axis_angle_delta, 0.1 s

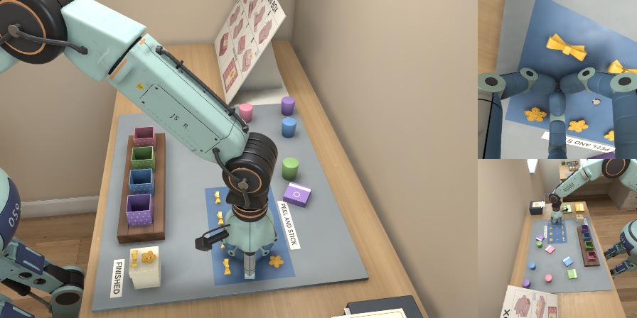R 552 -242 8, 1 0 -100, 19 98 0, 7, tips 0 -11 132, 10 6 132, -10 6 132. Base. Camera 438 -690 673, 15 74 -66, 98 -20 1

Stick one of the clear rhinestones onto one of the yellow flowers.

position: 0.0 0.0 -0.3; rotation: 0.32 0.78 -0.53 0.2; gripper: 0.0; thumb: 0.0 0.3 0.0; index: -0.4 -0.2 0.0; middle: 0.2 -0.2 0.0
base: 0.0 0.0 0.0
